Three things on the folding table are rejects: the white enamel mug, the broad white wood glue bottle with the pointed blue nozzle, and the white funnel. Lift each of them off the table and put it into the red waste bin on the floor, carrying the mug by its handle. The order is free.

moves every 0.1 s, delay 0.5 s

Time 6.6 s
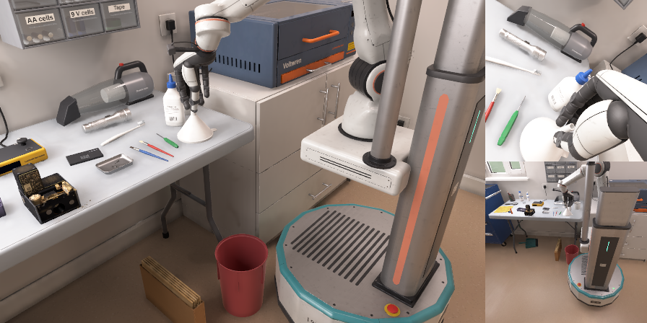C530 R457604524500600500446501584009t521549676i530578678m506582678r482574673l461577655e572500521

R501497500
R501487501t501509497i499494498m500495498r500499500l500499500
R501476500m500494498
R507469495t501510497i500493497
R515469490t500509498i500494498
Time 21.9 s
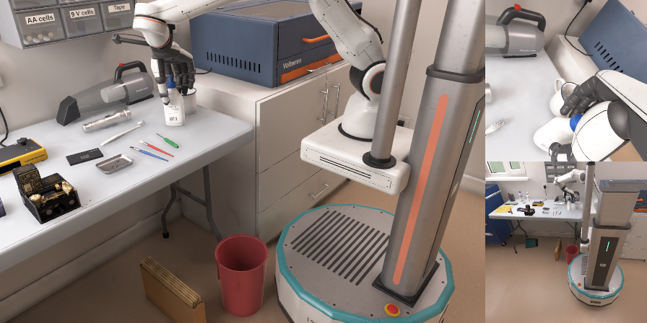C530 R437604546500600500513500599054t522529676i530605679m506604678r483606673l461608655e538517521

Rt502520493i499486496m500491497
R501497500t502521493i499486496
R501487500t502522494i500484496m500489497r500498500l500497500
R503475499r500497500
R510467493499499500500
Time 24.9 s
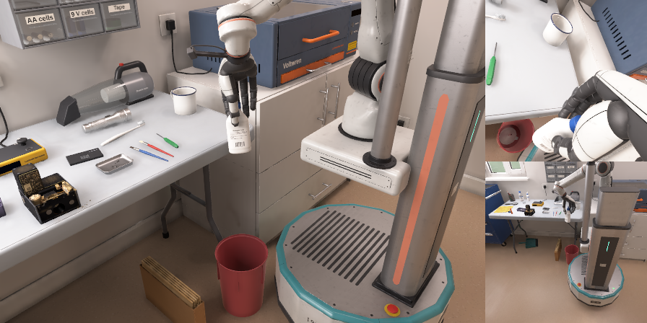C530 R492609502509599486485515598032t522541676i530593678m506594678r483588673l461592655e582498520

R510551495498494499500
R508552498498494499500
R505553501498494499500
R502553503498494499500
R499552506497494499500
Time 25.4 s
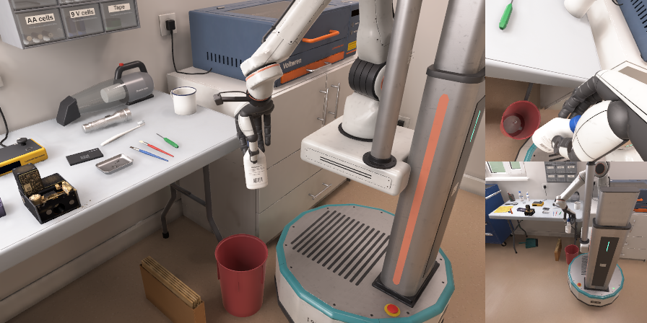C530 R504636494511598485474517595032t522541676i530593678m506594678r483588673l461592655e576499515

R496553509496494499500
R492551512496494498500
R490551514496494498500
R488550516496494498500
R487548517496494498500
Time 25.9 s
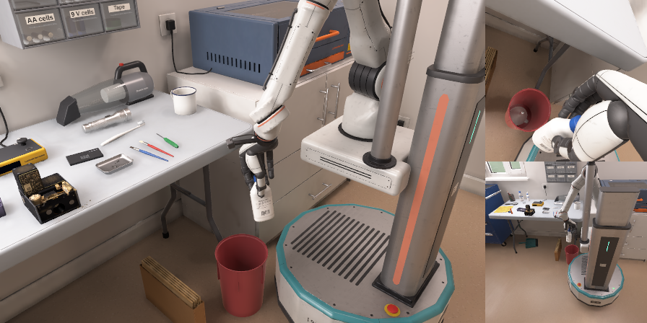C530 R507665493515598484464521591032t522541676i530593678m506594678r483588673l461592655e560507504

R488541515496495499500
R491531512497496499500
R494516507t501523493
hold
R498498501
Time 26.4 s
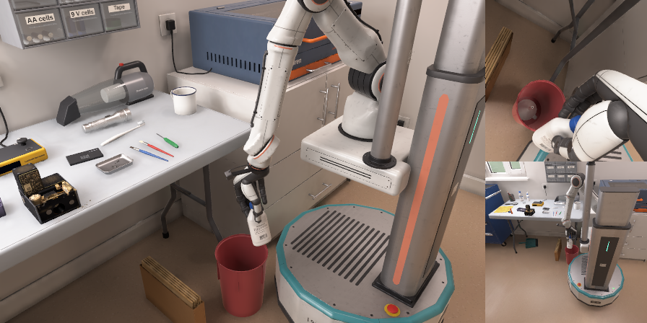C530 R504694498523595478455530584032t522541676i530593678m506594678r483588673l461592655e536524499

hold
hold
hold
R500499500
hold
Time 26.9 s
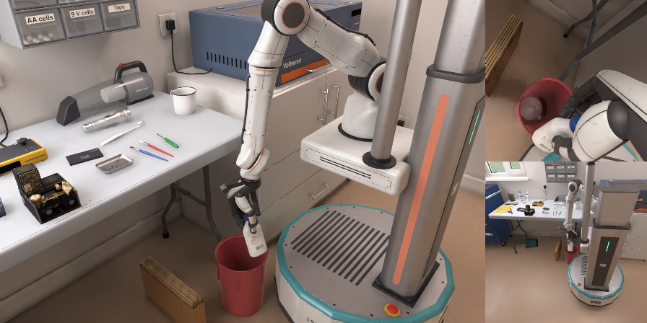C530 R500708503527593475450535579032t522541676i530593678m506594678r483588673l461592655e525536503

hold
hold
R492509506502500502500
R485521512504500503500
R482532516505500503500
R482539515505500504500
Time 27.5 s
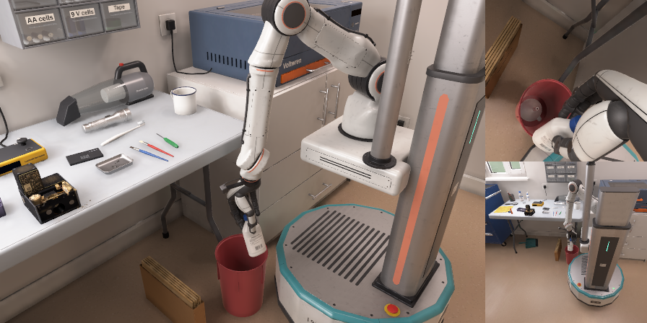C530 R500708503526594476450534580032t522541676i530593678m506594678r483588673l461592655e525536502

R489545509
R496549503
R500551501
R501551500
R501550500
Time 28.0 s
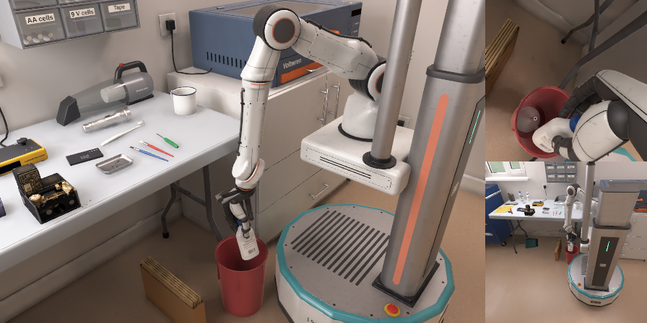C530 R493719508523595481449528581032t522541676i530593678m506594678r483588673l461592655e520545502

R501549500
R500546500
R500542500
R500531500
R501522500
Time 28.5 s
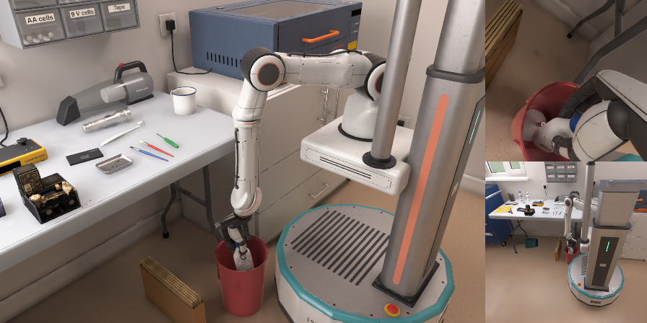C530 R491747510522596483449527582032t522541676i530593678m506594678r483588673l461592655e511571501

R500517500
R501516501
R500509500
hold
R499498500
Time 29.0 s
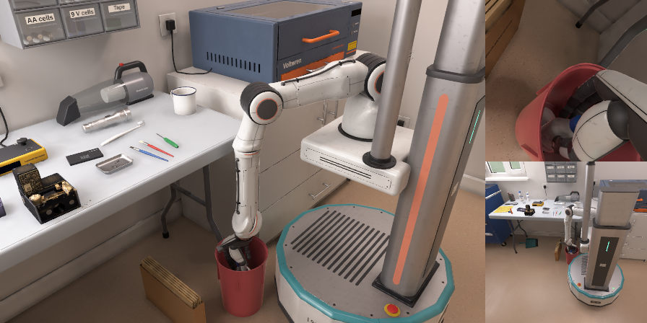C530 R491769510522596483449526582032t522541676i530593678m506594678r483588673l461592655e511595500

hold
Rt501517495i500489497m500493498
R501499500t500506499i500496499m500498499
Rt500499500i500501500m500501500
Rt500499500i500501500m500501500r500502500l500502500
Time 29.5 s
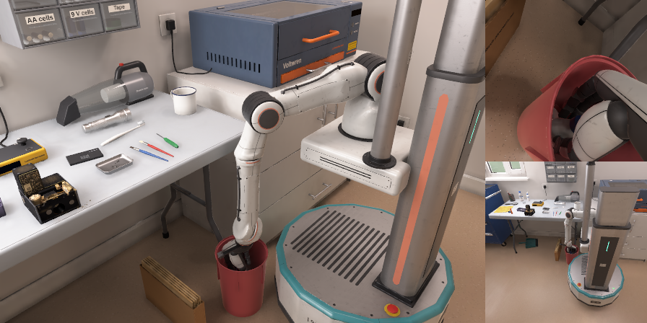C530 R491775510521596483449526582032t522541676i530593678m506594678r483588673l461592655e512602500

Rt500499500i500502500m500502500r500503500l500503500
Rt500494500i500505500m500504500r500508500l500508500
Rt500489500i500510500m500509500r500513500l500515500
Rt500490500r500513500l500514500
Rr500509500
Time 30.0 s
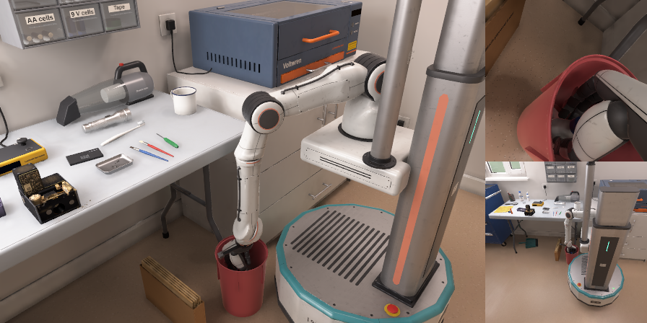C530 R491775510521596483449526582033t521540676i530594678m506595678r483588673l461592655e512602500

hold
hold
hold
R500497500
R500486500
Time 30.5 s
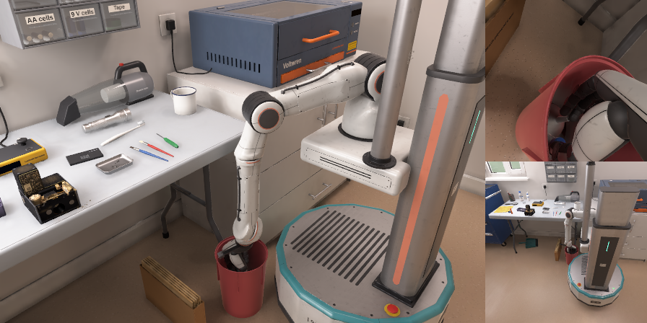C530 R491775510521596483449526582053t522529676i530604678m506604678r482603673l461608655e512602500

R500472500
R500459500
R500453500
R500450500
R501450501t500497500i500503500m500503499r500503500l500502500
R501450501t500492500i500508500m500508499r500508500l500507500
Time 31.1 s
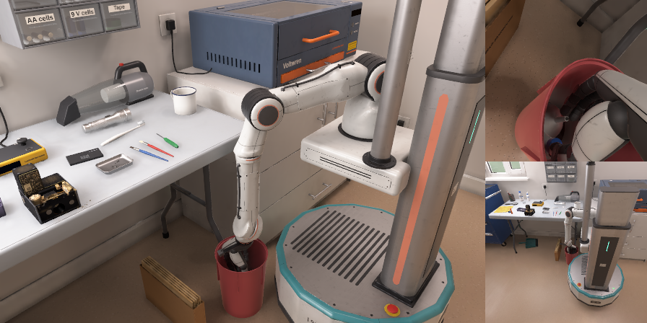C530 R491771510521596483449526582055t522528676i530605678m506605678r482605673l461609655e511600500

R500452501m500507500l500507500
R501459501
R501468501
R501483500
R500494500
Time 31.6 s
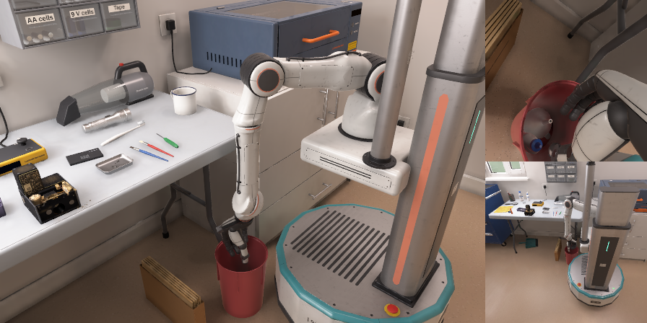C530 R491745510520596483448525582058t522527676i530606678m506607678r482607673l461610655e511575500

hold
hold
Rt500499501i499502501m500499500
Rt500491502i498511502m500484493r500492497l500498500
Rt500479502i495523501m501463472r501467483l503476497
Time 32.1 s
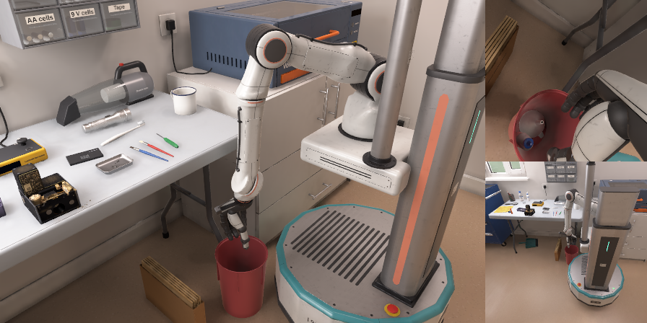C530 R491729510521596483449525582071t521520676i530612678m506612678r482613673l461616655e515557501

Rt500475500i493525499m502455446r502449455l508447476
Rt500475497i493523496m503468441r503454436l509443445
Rt500484497i496514497m502487458r502478442l506466438
Rl501494459
Rm500500494l500501485
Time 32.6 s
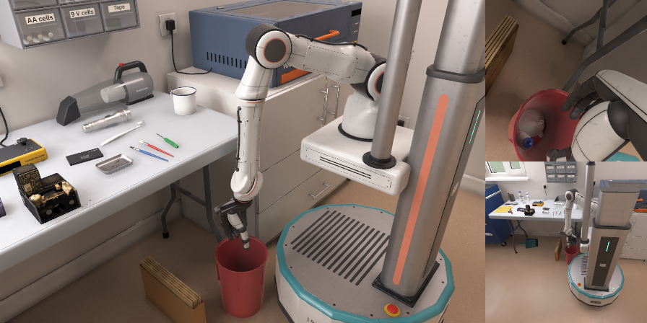C530 R491729510521596483449526582075t521515678i529620680m506602674r483608671l461615655e515557501

Rt500499500m500500498r500500497l501500497
Rr500501498l501500497
R502497500t500507501i500491502l500501496
R507485496502503501500t500513502i500485502l500501497
R512471491504507502500t500515501i500483501
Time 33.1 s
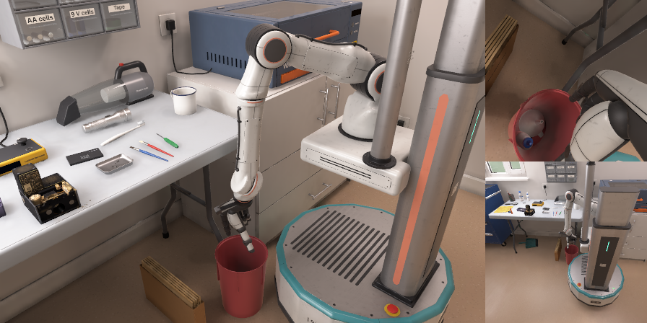C530 R491729510521596483449526582099t521485675i521649676m509562607r485556596l469555590e515557501

R516459489505510503500i500488500
R519452488506511503500t500505500i500489500
R519449489506512502500i500488500
R518449490505512502500t500501498i500488500
R516448492505512502500t500507500i500488500
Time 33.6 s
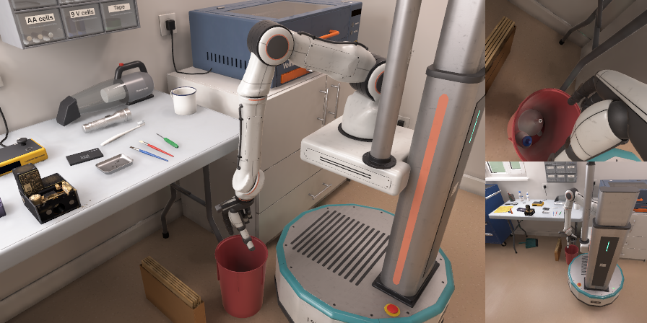C530 R493725509519597484451524584085t521492676i521636678m509562606r486557594l469556585e516554500

R515448494505512502500t500511500i500488500
R513447495505512502500t500511500i500488500
R512447496505512501500t500510500i500488500
R510447497504513501500t500510500i500489500
R509447498504513501500t500511500i500495500
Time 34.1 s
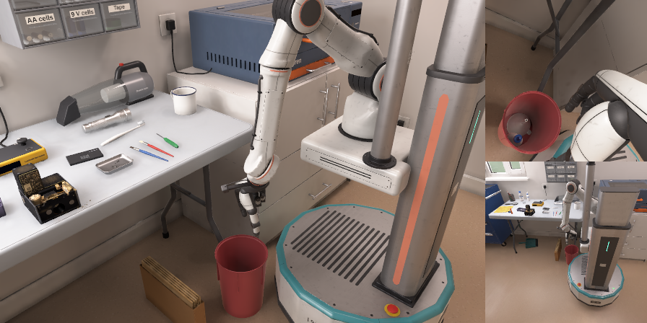C530 R501699503510599491469512594066t521502677i521617678m509562606r486557594l469556585e532533492

R507446500504513501500t500511500i500496500
R504445502504513501500t500511500
R501446505504512501500t500512500
R499447507504512501500t500503499i500496499l501500499
R495449511504513501500t501510498i501488497m500500497r500500497l501500497
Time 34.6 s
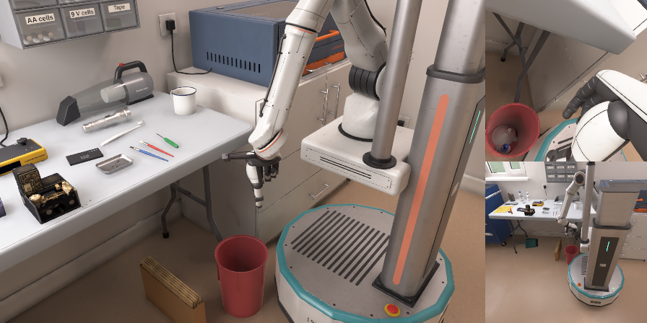C530 R507670501503600498492502600041t521518677i522599678m509562605r486557594l469556585e551515496

R490450515503513502500t500504500i499499500m500500501r501500500l501500500
R484454521503512502500t500507499i500496499m500500499r500500499l500500499
R479458527503511502500t500514497i501489497m500500497r500501497l500500497
R473466531502510501500t500501500i500501500m500500501r500500501l500500501
R470471534502509501500t500496502i499508502
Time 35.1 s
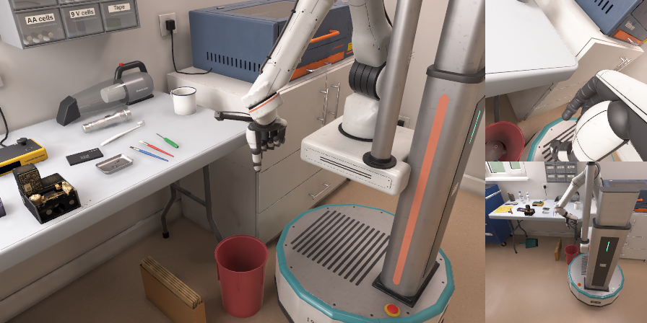C530 R508640504500600504515496599025t521532676i522595678m509562605r486557594l470556585e566504506

R467476537502509502500i498511503
R466479537502508503500i499505501
R465482539501508502500t500499500
R465484538501508502500
R464485539501507503500
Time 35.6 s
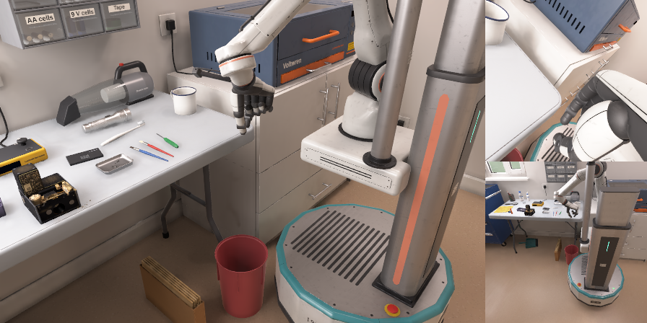C530 R497618517499600507535494593010t522543675i523588676m509561604r486557592l470556583e571501515

R465486539501507503500
R464487540501507503500
R464489539501506503500
R464490539501506504500
R465491538500506504500
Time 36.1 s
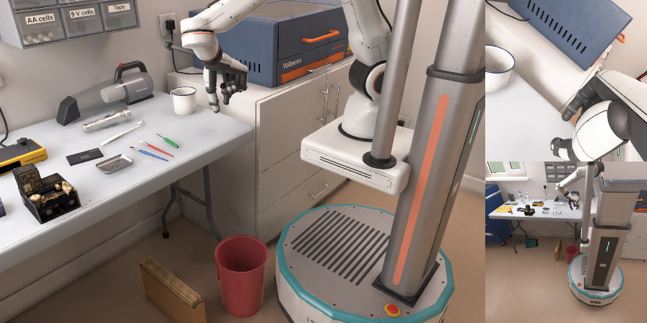C530 R478607537497600508549494587020t522537677i522596678m509562606r486557594l470556585e562504519

R464493539500506504500
R465494538500506504500
R469496533501505504500
R477497525501503503500
R488498514
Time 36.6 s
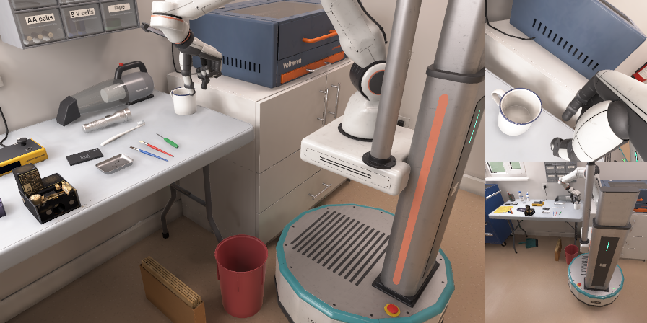C530 R458601558494599509560496580020t522537677i522596678m509562606r486557594l470556585e547511524

R497499504500500502500
hold
hold
hold
hold
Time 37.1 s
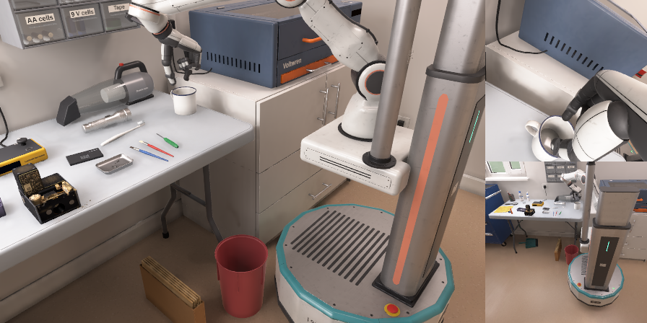C530 R441599575491599509567499574020t522537677i522596678m509562606r486557594l470556585e531524532

R501498499
R502498499
hold
hold
hold
R493504509
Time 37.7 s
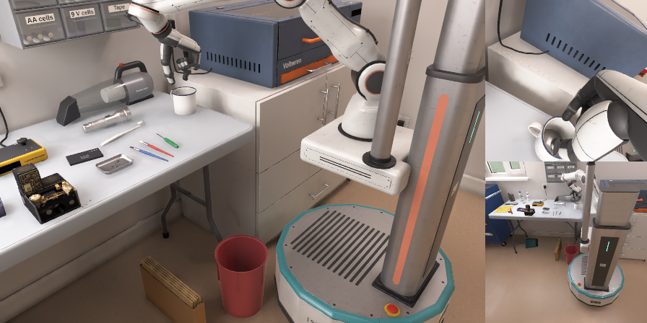C530 R441599576490599509567500574020t522537677i522596678m509562606r486557594l470556585e531524532

R485510517500499500500
R482518522500498500500
R483520520
R490520513500499501500
R497518505t500504500i500497500
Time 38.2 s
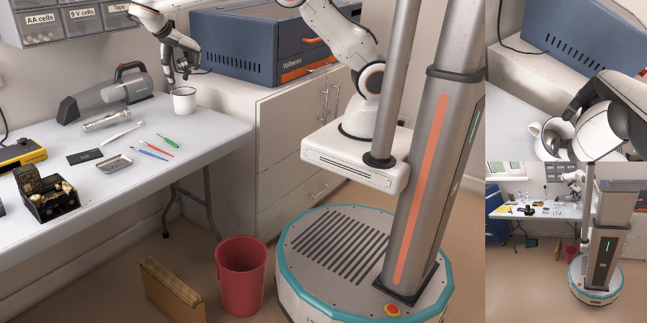C530 R440599575490599509567500574020t522537677i522596678m509562606r486557594l470556585e531524532

R502516500t500504499
R502515499t500512497i501489497m500500497r500500497l501500497
R502509499t500501500i500499500m500501500r499500500l501500500
Rt501508498i501491498m500500498r500500498l500500498
Rt500496502i499503502m500500502r500500502l500500501
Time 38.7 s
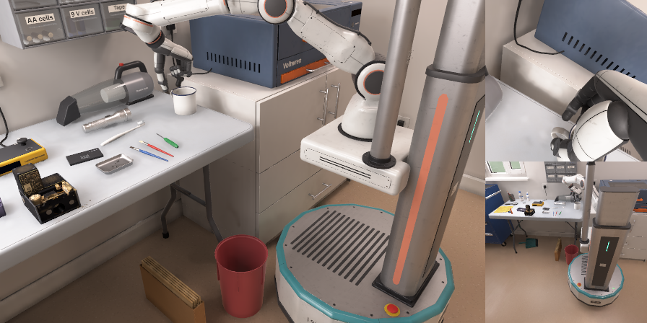C530 R432609585490599509565500576020t522537677i522596678m509562606r486557594l470556585e523535536

Rt500503499i500496499m499500500r500500501
Rt499496501i499503501m500500502
Rt500503501i500497501m500500501
Rt500501501i500499501
Rt500503500i500495500
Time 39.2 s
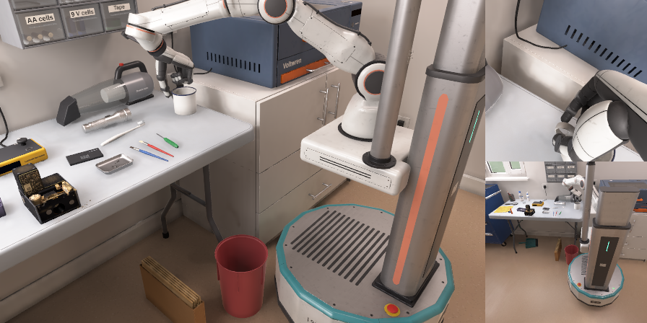C530 R432615584489599509565500576007t522546675i523587677m509562604r486557592l470556583e523535536

R501499500t500505500i501494500
hold
Ri501494500
Rt500504500
Rt500502499i500496499m500500499
Rt500506498i501493498m500500497r500500498l500500498
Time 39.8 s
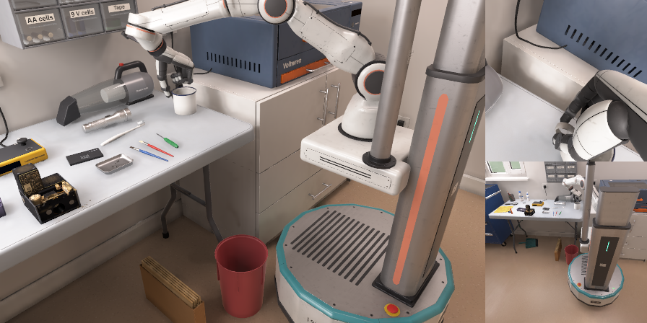C530 R432615584489599509565500576006t522547676i522586678m509562606r486557593l470556584e523535536

R502498500m500499495r500500496l501500496
R504490498500499500500t500504499i501496499m500500495r500500496
R507481495t500504499i500497499m500500495r500500496l501501496
R508476493t500505499i500496499m500500495r500500496l501501496
R508477494m500500496r500501496
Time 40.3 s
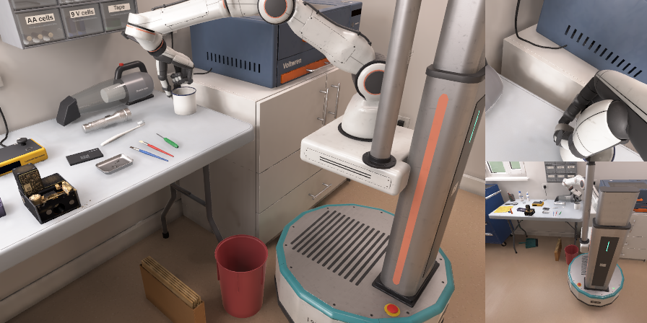C530 R432615584489599509565500576000t522552677i523579679m509562606r486557593l470556584e523535536

R508478494t501506498i501495498m500500496r500501496l500501497
R508477494t501507498i501494497m500500496r500501496l500501497
R509473493i501494498m500500496r500501496l500501497
R510470492t501508498i501493498m500501496l500501497
R511472491500500499500t501508498r499502498
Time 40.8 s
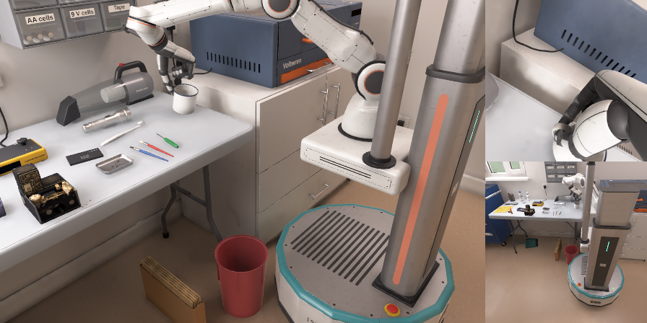C530 R434609582489599509565500576000t521553676i523577678m509562598r486557588l470557579e525531535

R510478492500499499500t501509498i501493498m500502498r499502498l500501498
R506487496m500501498
R503495499r500502498
Rt501506498i501494498
Rt501504499i500496499r500501500
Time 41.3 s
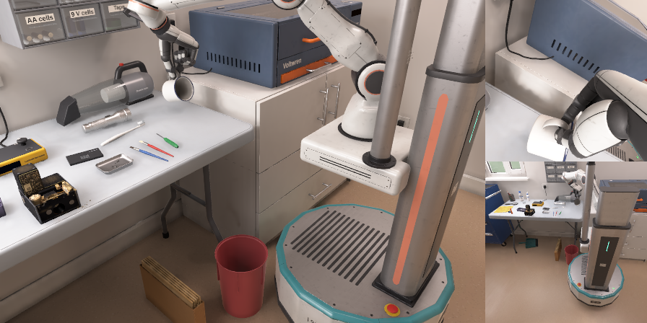C530 R439595579489599509565500576000t521555676i524575677m509562592r486558582l469558574e531525533

Rt501502499i500498499m500500502r500500502l501500502
Rt501501500i500499500m500499504r500499503l501499503
Rt501501500i500499500m500499506r500498504l501498504
Rt501501500i500499500m500499506r500498505l501498504
Rt500501500i500499500m500499505r500498505l501499504
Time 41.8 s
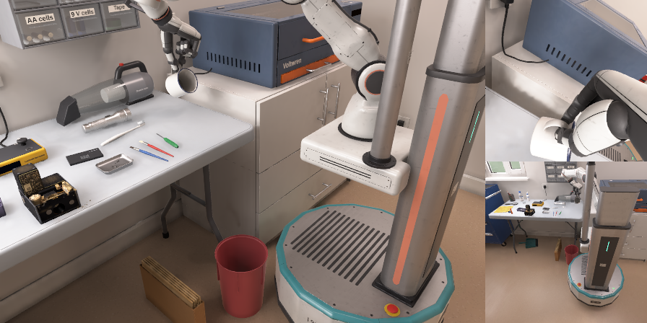C530 R441590577490599509564500577000t521556676i523575678m509564589r486561579l469559572e533522532

Rm500499504r500499504l501499504
Rt500501500m500500504r500499503
Ri500499499r500500503l500499503
R507494495500499500500t500501499m500500503
R515486486501497499500r500500502l500500502
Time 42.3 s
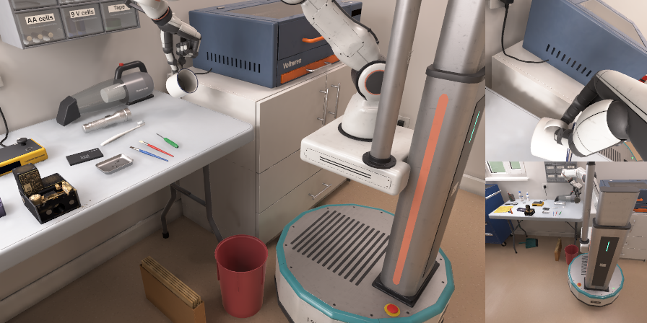C530 R441589577490599509564500577000t522554676i523577678m509563595r486559584l470557576e533522532

R524481476501495498500
R532483467501492497500t500502500i500498500
R536488462501489497500t501505499i501495499m500500498r500500498l501500499
R537492460501488497500t501508498i502492498m500500495r500500496l501501496
R538496460501489496500t501505498i501494498
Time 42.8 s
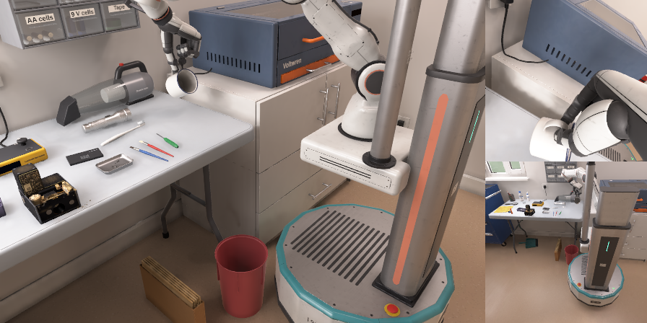C530 R442589576490599509564500577000t522553677i523577678m509562601r486558590l470556581e534521532

R538498460501488496500t500504499i500496499m500500496r499500496l501501497
R537501460501488496500t500502499i500498499m500501497r499501497l500501497
R538503459500488496500t500502500i500499500m500501499l500500499
R537505460500487496500t500502500m500500501r500501501l500500501
R537506461501487496500t500501500i500499500m500499503r500500503l501499503
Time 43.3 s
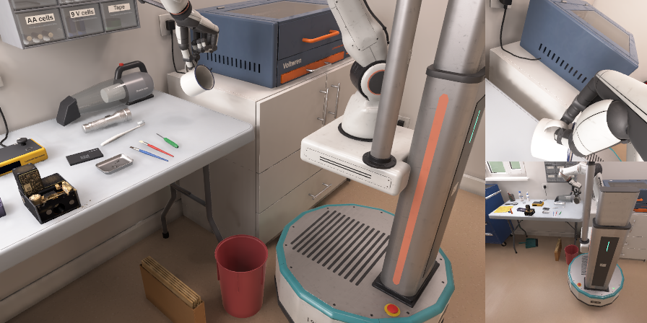C530 R458582558492599510550495587000t522554676i524576678m509562600r486558589l470556581e554507525

R536509461501487496500m500499504r500499504l501499503
R536512461500487496500m500500504l501499503
R535517462500486496500i500499499r500500502
R533521463500485497500m500500502r500500502l500500502
R530527466500485496500t500501500m499500502
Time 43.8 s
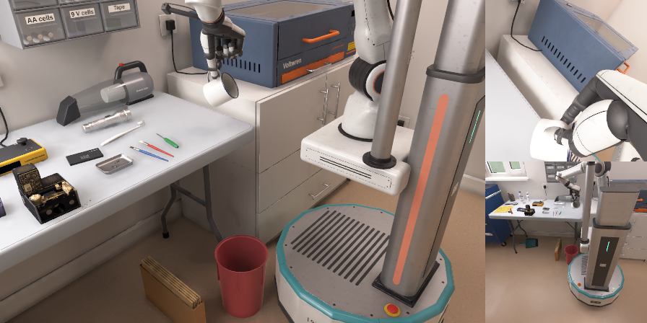C530 R479584536495599511527491596000t522554677i523577679m509562596r486558585l469557577e575499521

R527534468500485496500
R522540473501485496500i500499500r500500501
R516545478501485495500m500500501l501500501
R511549483500485495500
R507551487500486496500
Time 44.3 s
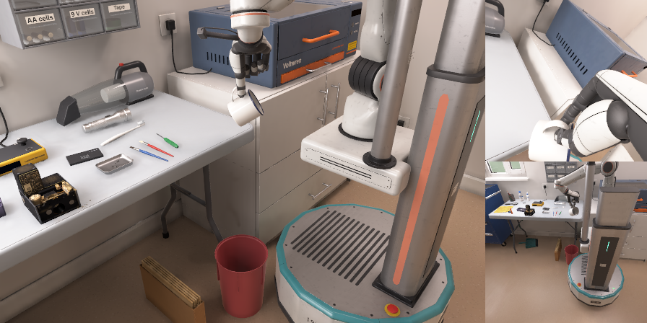C530 R498592516497599513500487599000t522554677i523577678m509562601r486558590l470556581e589497523

R503553491500486496500
R499554494500486496500
R497553496500486496500
R495553498500486496500r500500501
R493553500500486496500
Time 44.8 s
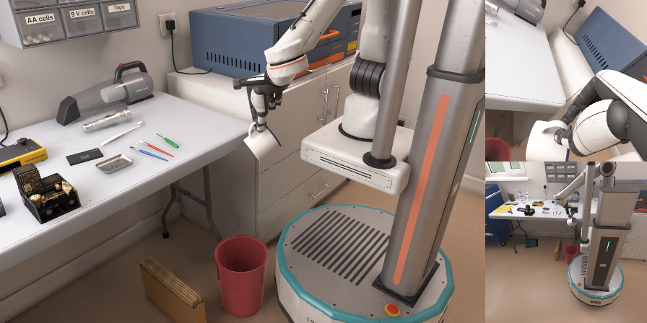C530 R509615502500599517471484594000t521553677i523578678m509562603r486558591l470556583e586497518

R492553501500487496500
R491552502499487496500
R489553503499486496500
R488553505499486496500
R486552506499487496500
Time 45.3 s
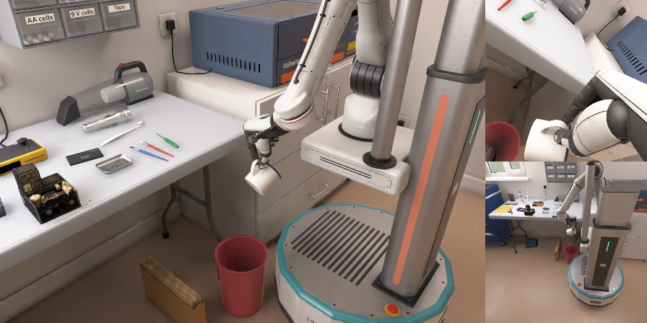C530 R509645499503598520446485583000t521553677i523577678m509562603r486558592l470556583e572503504

R484551508499487496500
R483551510498487495500
R483546510498488496500
R485538509498490497500
R490525506498493498500
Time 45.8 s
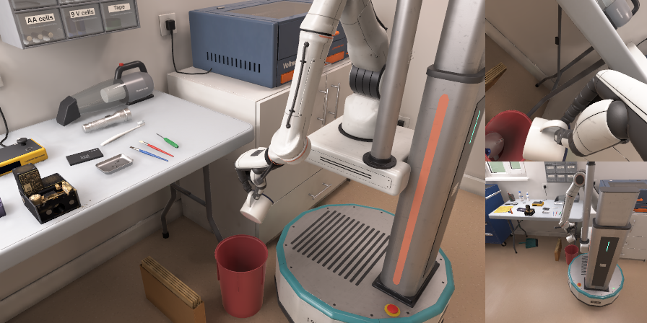C530 R504674500507597522426490566000t521553677i523577678m509562603r486558592l470556583e553516490

R495511503499497500500
hold
hold
hold
hold
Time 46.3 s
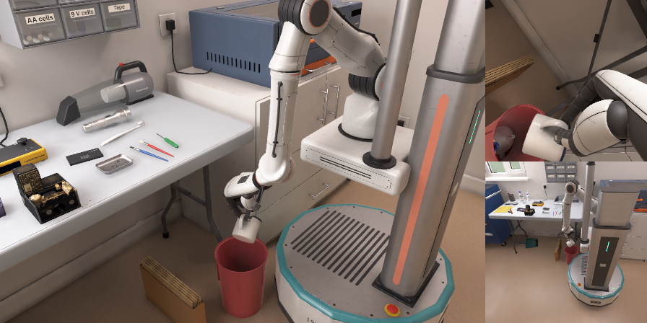C530 R495699504512597522413499548000t522553677i523578678m509562603r486558592l470556583e534534488

hold
R498499500
hold
hold
hold
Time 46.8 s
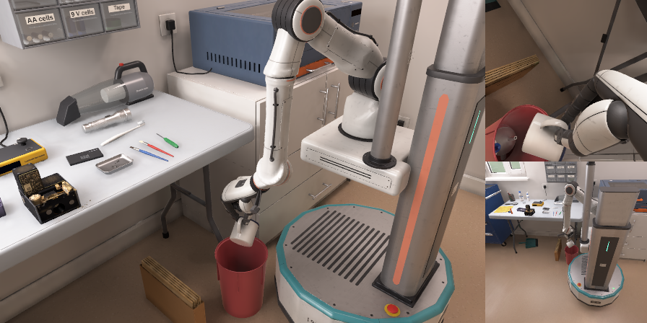C530 R494702505511597522411500546000t522553677i523577678m509562603r486558592l470556583e531537488

R496512505
R491527508
R491539509500499500500
R493544507
R497548505
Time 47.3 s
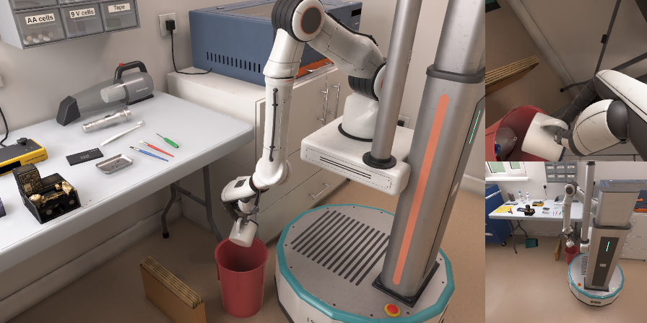C530 R494702505511597522411500546000t522553677i523577678m509562603r486558592l470556583e531537488

R499550502
R501550500
R501549500
R501544500
R501538500
